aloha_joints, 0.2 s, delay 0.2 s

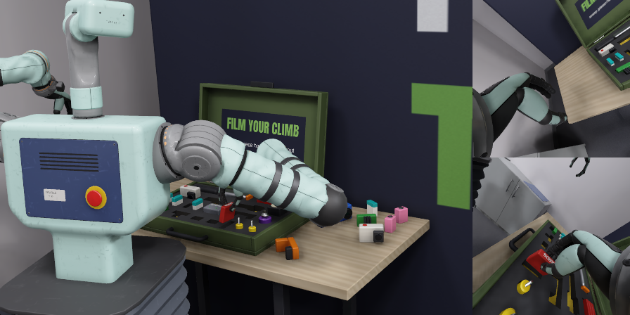R joints 29 56 -28 114 110 -68 -15, 412 -150 97, 0 25 -97, 29 93 24, 9, tips 12 27 104, 17 49 105, 3 49 105. L joints 76 104 -52 131 108 -81 76, 415 312 311, 0 0 -100, -100 0 0, 44, tips 13 -11 105, 18 -68 106, 3 -68 106. Torso joints 282. Base. Camera -1307 -810 780, 90 33 -29, 32 -94 -6
[1.333, 1.816, -0.915, 2.278, 1.892, -1.418, 1.328, 0.55, 0.013, -0.011, 0.105, 0.018, -0.068, 0.106, 0.003, -0.068, 0.106, 0.504, 0.971, -0.492, 1.983, 1.914, -1.183, -0.267, 0.11, 0.012, 0.027, 0.104, 0.017, 0.049, 0.105, 0.003, 0.049, 0.105, 0.282, 0.000, 0.000, 0.000]

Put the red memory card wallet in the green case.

[1.333, 1.816, -0.914, 2.277, 1.892, -1.418, 1.328, 0.55, 0.013, -0.011, 0.105, 0.018, -0.067, 0.106, 0.004, -0.067, 0.106, 0.494, 0.967, -0.491, 1.980, 1.904, -1.178, -0.274, 0.00, 0.013, 0.040, 0.100, 0.017, 0.040, 0.102, 0.003, 0.045, 0.103, 0.282, 0.000, 0.000, 0.000]
